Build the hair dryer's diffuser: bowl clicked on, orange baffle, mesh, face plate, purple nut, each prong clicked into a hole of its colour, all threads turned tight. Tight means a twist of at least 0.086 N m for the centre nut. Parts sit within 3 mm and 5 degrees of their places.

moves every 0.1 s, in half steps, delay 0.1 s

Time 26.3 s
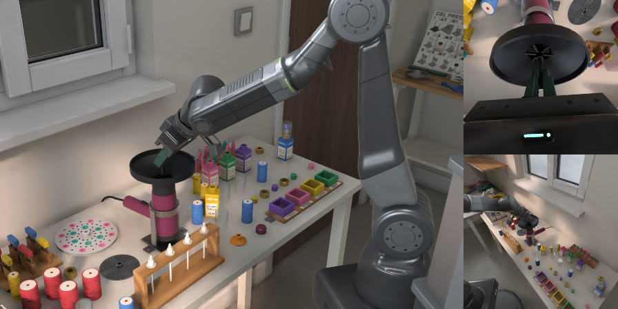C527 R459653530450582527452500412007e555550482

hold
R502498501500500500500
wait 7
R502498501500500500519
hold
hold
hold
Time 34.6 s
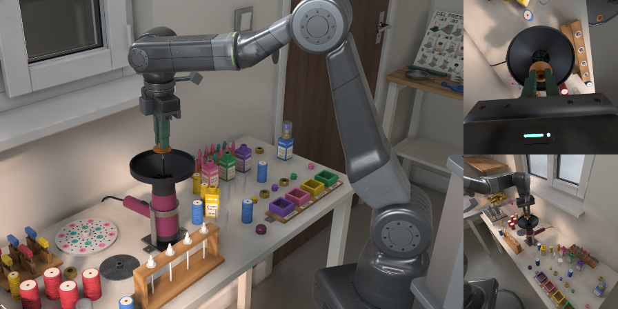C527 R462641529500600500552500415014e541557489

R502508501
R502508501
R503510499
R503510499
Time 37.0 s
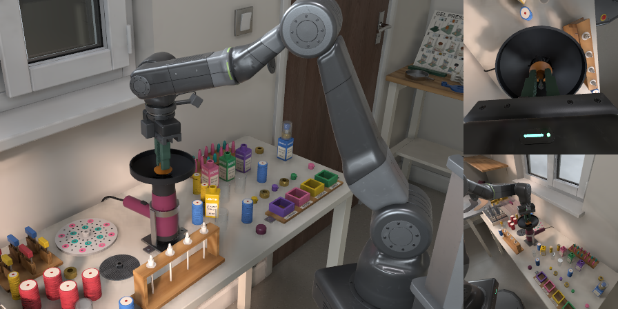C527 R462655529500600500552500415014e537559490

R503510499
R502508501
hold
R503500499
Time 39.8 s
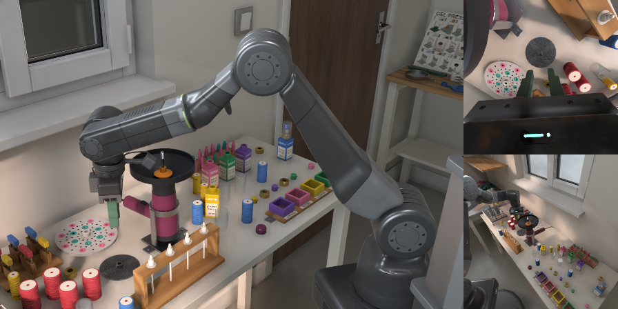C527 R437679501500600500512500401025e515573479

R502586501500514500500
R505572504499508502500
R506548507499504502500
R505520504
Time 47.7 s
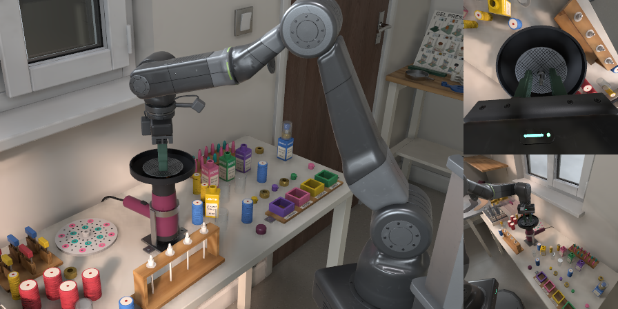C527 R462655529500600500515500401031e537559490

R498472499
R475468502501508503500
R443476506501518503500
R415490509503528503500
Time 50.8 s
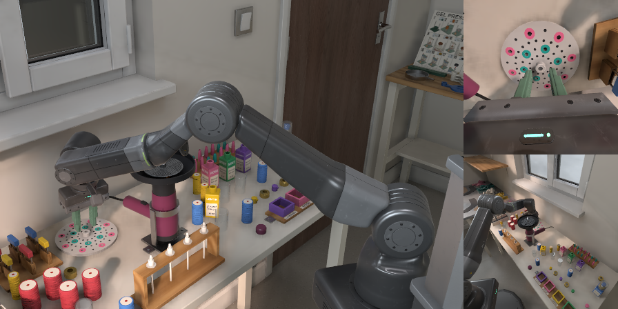C527 R410702532490599513422500438031e494603492

R503520499
hold
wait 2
R501498498500500500469
hold
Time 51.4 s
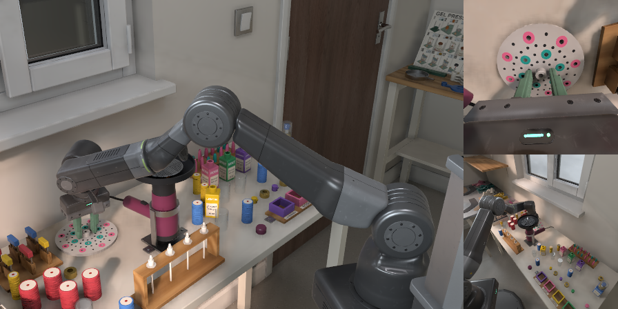C527 R410706532490599513422500438031e493606493

R503498499
hold
hold
hold
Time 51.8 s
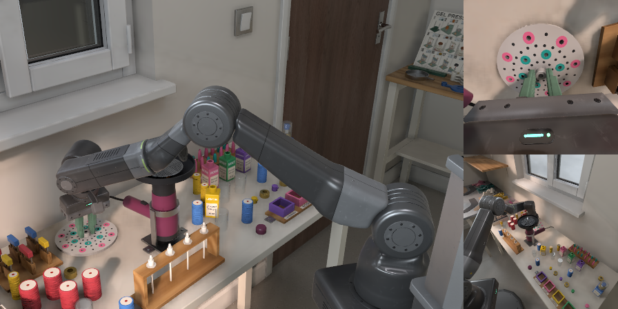C527 R410706531490599513422500438019e493606493

R502484501
R502460501
R503436499
R503420497
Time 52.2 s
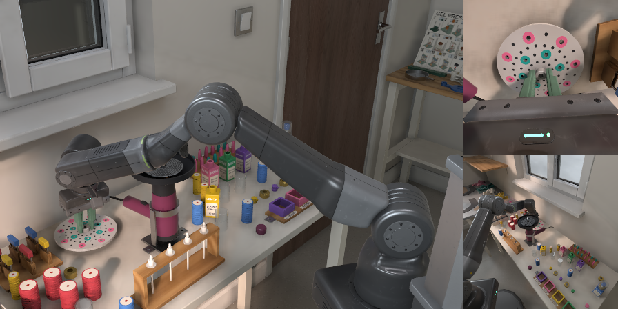C527 R410701532490599513422500438019e494604492

R503410497
R503402497
R505398498
R510398498
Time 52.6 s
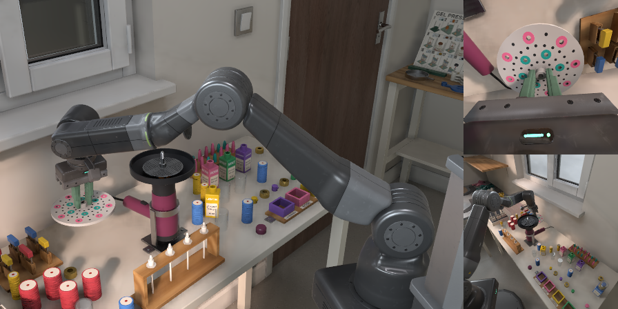C527 R411681531490599513422500438019e498596491

R516398498500502500500
R522398499
R531404498
R543410497502502501500
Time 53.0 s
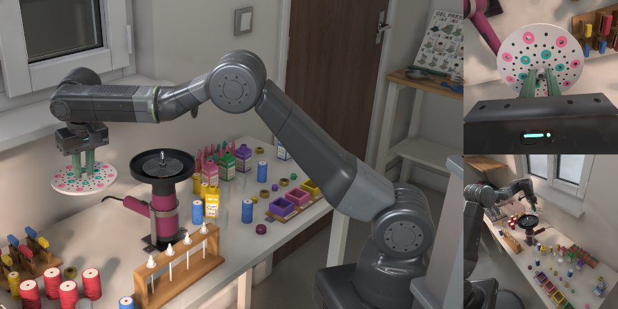C527 R414660531490599513421500438019e505586490

R558422497
R578434496
R593448496
R604458497498502499500
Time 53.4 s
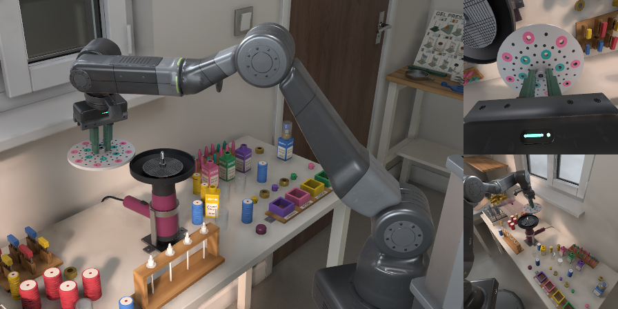C527 R428644531489598514421500439019e517573489

R608470496
R608478496
R600488495
R589496497
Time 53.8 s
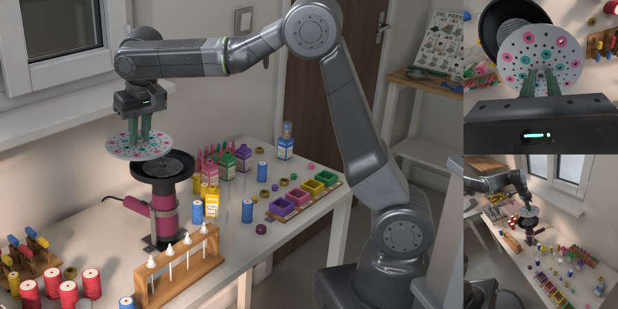C527 R451638530489598514420500440019e537558486

R562504498
R529510499
R507512499
hold
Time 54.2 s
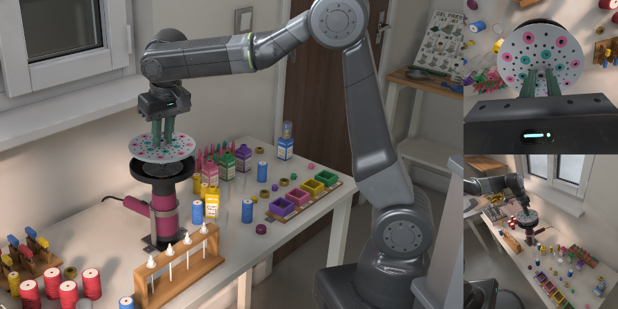C527 R461640529490599514420500440019e547553485

hold
hold
R502500501
R502502501
R503504499
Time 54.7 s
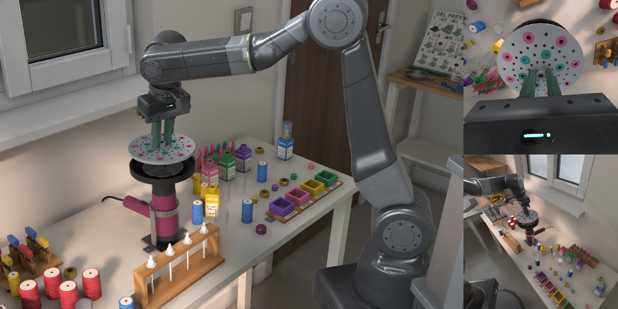C527 R461640529490599514420500440019e547553485

R503506499
R503510499
R503510499
R503510499
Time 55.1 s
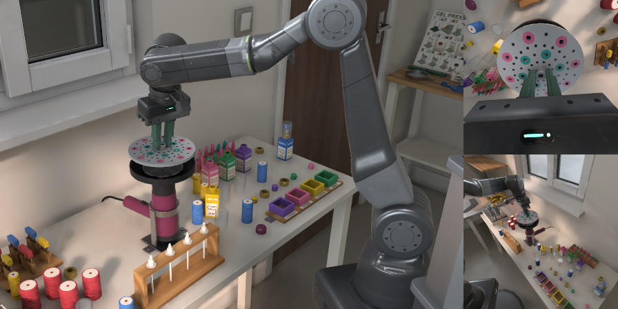C527 R461642529490599514420500440019e546554485

R502508501
R502508501
R503510499
R503510499
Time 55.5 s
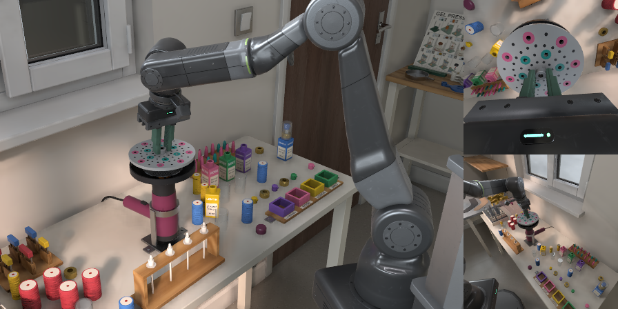C527 R461645529490599514420500440019e546554485

R503510499
R502510501
R502510501
R503510499
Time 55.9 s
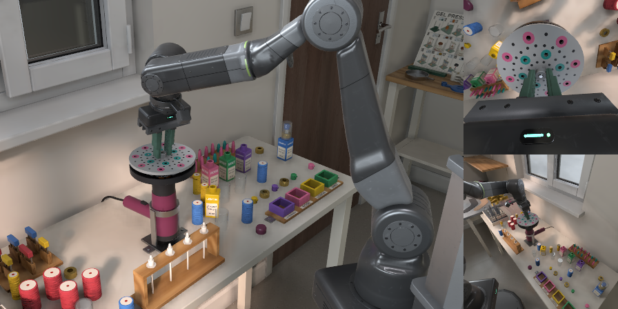C527 R461647529490599514420500440019e545554485

R503510499
R503506499
hold
hold
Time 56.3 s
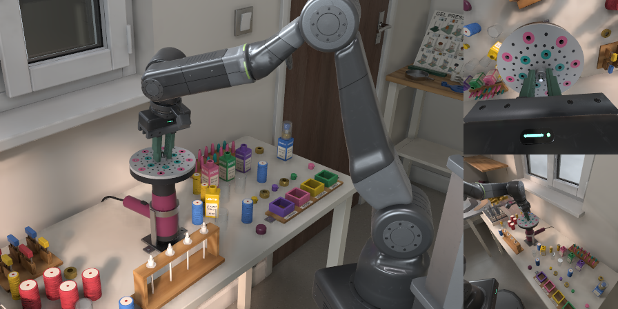C527 R461650529490599514420500440019e544555485

R502498501500500500521
hold
hold
hold
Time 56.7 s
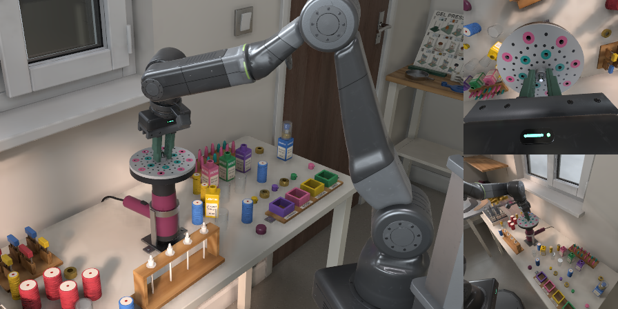C527 R461650530490599514420500440019e544555485

hold
R503500499
R503498499
R503484499
R503466499
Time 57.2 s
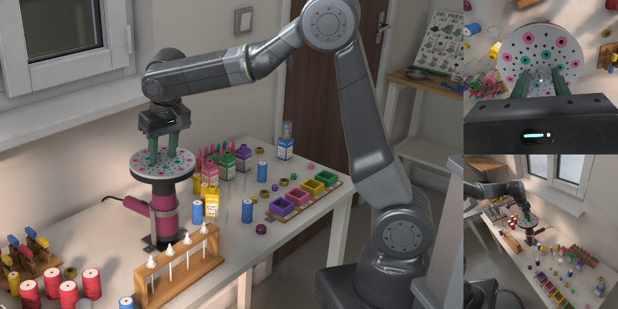C527 R461650529490599514420500440040e544555485

R522460499
R549464502
R572482505498502499500
R584502508497502497500
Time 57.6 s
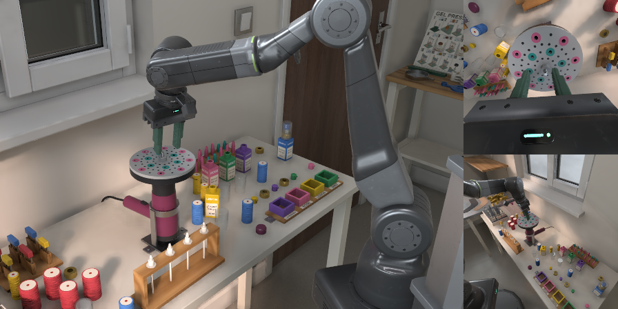C527 R466643529490599514420500440040e550552484

R589524510495500496500
R592538513495500496500
R593552516495500496500
R591562517495500496500
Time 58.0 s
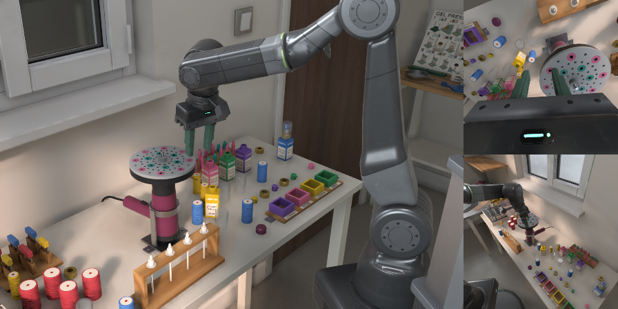C527 R485647532492599511420500440040e561548483

R586570517495500496500
R580576517493500495500
R574582516493500495500
R569584517495500496500
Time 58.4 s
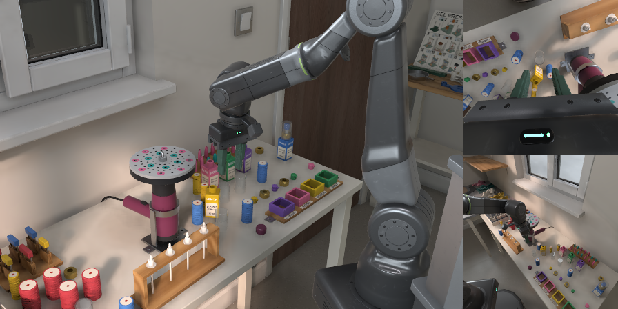C527 R503662535495600506420500440040e564548486

R562584513495500496500
R552584511495500496500
R542582509497500497500
R535578509497500497500
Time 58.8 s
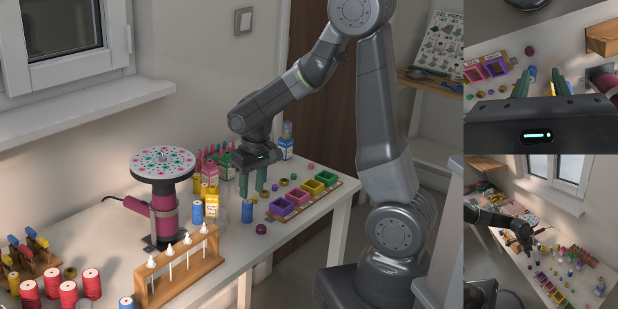C527 R516681539498600502420500440040e557551493

R528568506
R520556504498500499500
R513534501
R506512501
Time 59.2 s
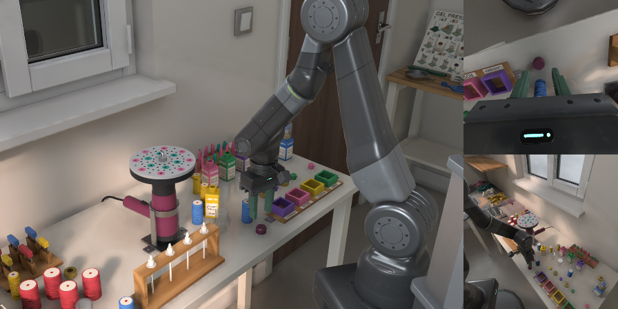C527 R522696540500600500420500440040e548557502

hold
hold
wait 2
R500498500
R500500500
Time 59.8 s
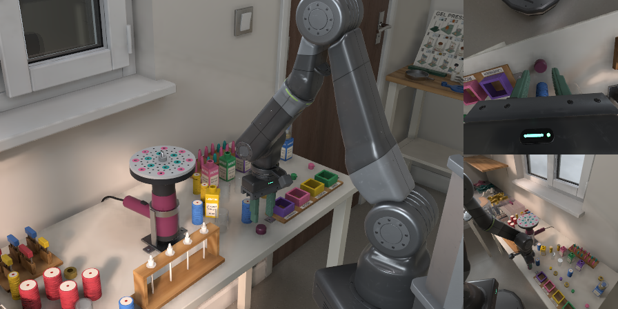C527 R523698540500600500420500440040e547557504

R500500500
hold
hold
R503522499
R504544500
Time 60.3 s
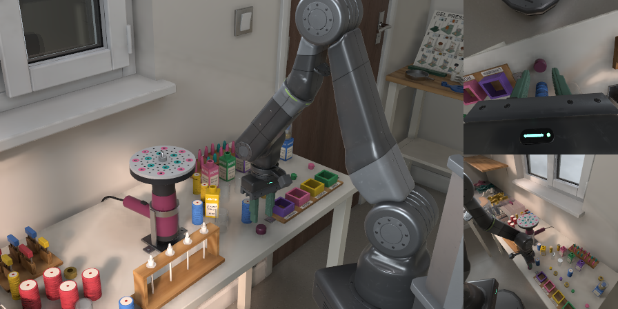C527 R523698540500600500420500440040e547557504

R502548501
R502536501
R503520499
hold
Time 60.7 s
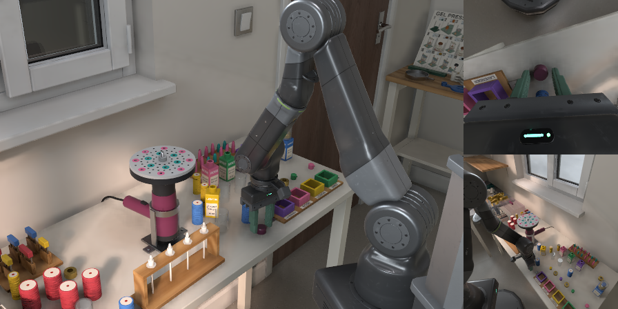C527 R523707540500600500420500440040e540563509

hold
hold
R501500498500500500484
hold
hold
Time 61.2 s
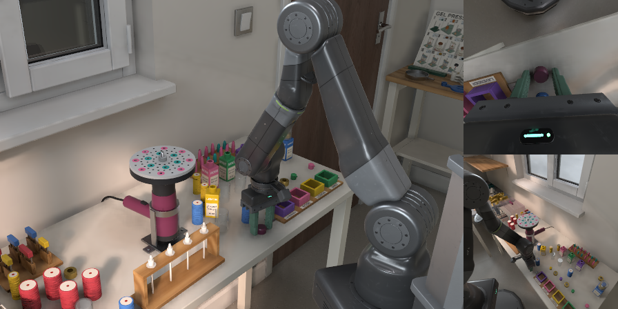C527 R523708540500600500420500440040e539563509

R502498501
hold
hold
R501484498
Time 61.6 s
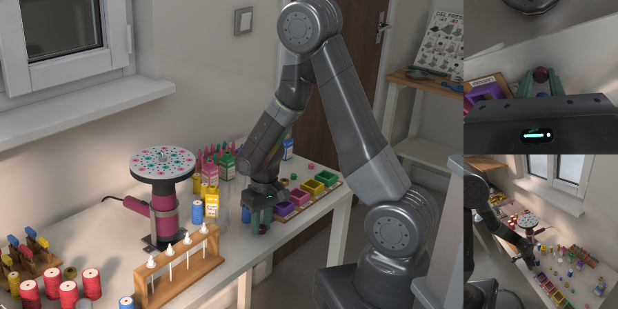C527 R523708540500600500420500440027e539563509

R501460498500500500496
R496434498500492500500
R488408497500478500500
R476394494500468500500
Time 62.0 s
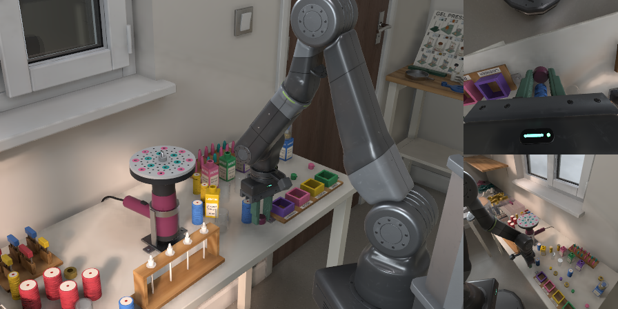C527 R522698540500600500423500437027e545559505

R468392493500464500500
R459398493500462500500
R449404491500462500500
R438410488500462500500
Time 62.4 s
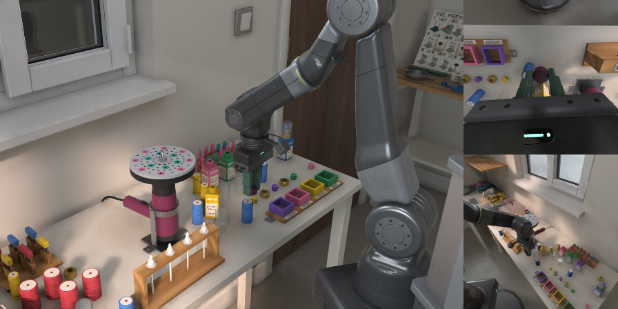C527 R514675539500600501443500418027e559550493

R429416487500462500500
R423422487498462499500
R418428484498462499500
R413434484500462500500
